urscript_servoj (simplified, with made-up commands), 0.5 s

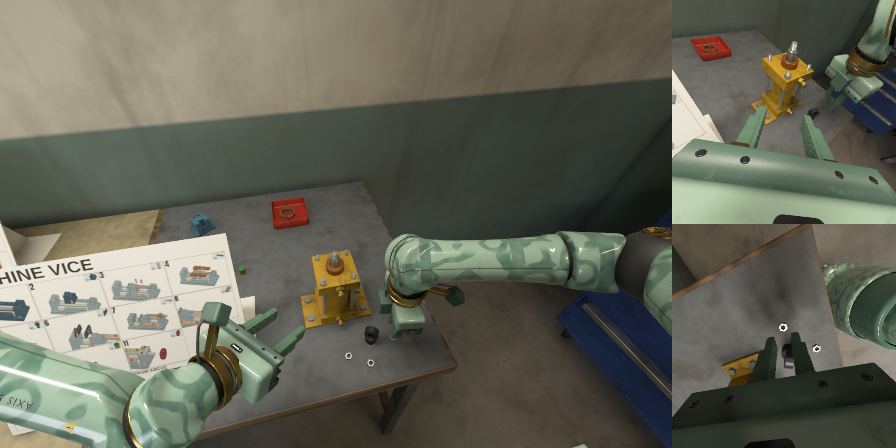R joints 65 47 -91 112 90 -93 15, 377 -201 60, -1 0 -100, -99 16 1, 21. L joints 86 33 -128 135 3 -71 -59, 368 15 173, 62 -62 -49, -71 -70 0, 48. Torso joints 399. Base. Head -13 44. Camera 126 -19 621, 71 -16 -69, -22 -98 0
right: servoj([1.1302, 0.8203, -1.5801, 1.9572, 1.5793, -1.6155, 0.2633])
right: rq_move(206)
left: servoj([1.5045, 0.5763, -2.2363, 2.3589, 0.0582, -1.2310, -1.0372])
left: rq_move(144)
set_torso([0.399])
set_base([0.000, 0.000, 0.0000])
set_head([-0.2211, 0.7597])

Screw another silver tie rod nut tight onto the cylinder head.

right: servoj([1.0666, 0.8072, -1.5871, 1.9006, 1.4945, -1.5458, 0.0514])
set_base([0.000, 0.000, -0.0002])
